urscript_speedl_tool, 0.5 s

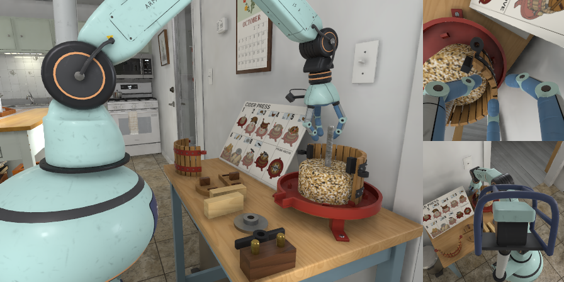R 326 152 722, 15 99 3, 92 -15 37, 39, tips 0 -28 146, 24 14 147, -24 14 146. Base. Camera 351, 0 22 97, 100 2 0

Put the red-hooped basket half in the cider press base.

speedl(in_tool([0.201, -0.121, -0.010, -0.48, 0.19, 0.03]), a=5)
rq_move(184)
set_thumb([0.000, 0.000, 0.000])
set_index([0.000, 0.000, 0.000])
set_middle([0.000, 0.000, 0.000])
set_base([0.000, 0.000, 0.000])
